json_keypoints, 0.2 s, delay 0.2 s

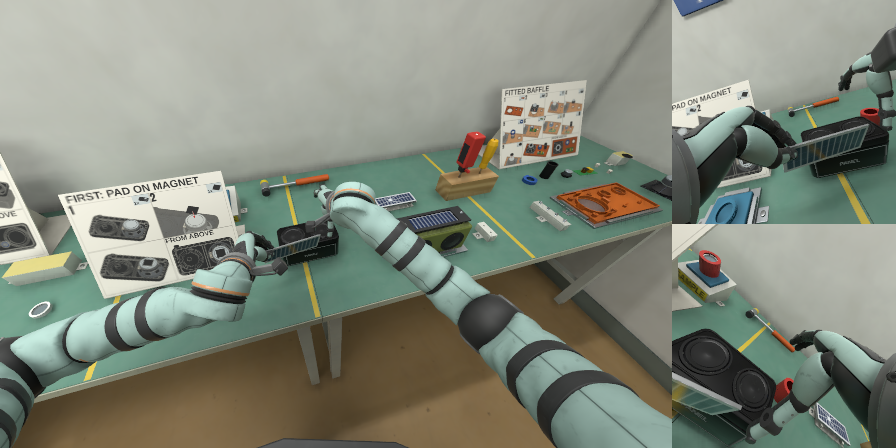R 623 51 130, 24 16 -96, 92 29 28, 81, tips 13 -23 96, 18 102 96, 3 103 97. L 494 161 140, 50 -31 -81, -80 -54 -28, 0, tips 13 -34 104, 19 -44 105, 4 -44 106. Base. Head 2 37. Camera 150 4 566, 71 2 -70, 3 -100 0
{"right": {"points": [594.4, 31.4, 244.5, 576.8, 36.6, 115.7, 669.1, 65.6, 143.6], "thumb": [12.6, -23.2, 95.6], "index": [17.7, 102.2, 96.2], "middle": [3.4, 102.7, 97.4]}, "left": {"points": [434.3, 198.4, 237.5, 485.8, 155.5, 137.4, 501.7, 166.2, 143.0], "thumb": [12.6, -33.7, 104.2], "index": [18.5, -44.2, 104.6], "middle": [3.8, -44.4, 105.7]}, "base": [0.0, 0.0, 0.000], "head": [0.027, 0.644]}

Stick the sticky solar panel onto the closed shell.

{"right": {"points": [594.2, 30.9, 244.6, 576.7, 36.1, 115.8, 668.9, 65.0, 143.7], "thumb": [12.9, -24.4, 94.8], "index": [17.6, 102.2, 96.2], "middle": [3.4, 102.5, 97.9]}, "left": {"points": [413.2, 156.0, 167.8, 474.7, 104.5, 77.9, 489.1, 118.1, 82.3], "thumb": [13.6, -43.7, 100.2], "index": [17.5, -39.3, 102.6], "middle": [3.6, -38.9, 103.1]}, "base": [0.0, 0.1, 0.000]}
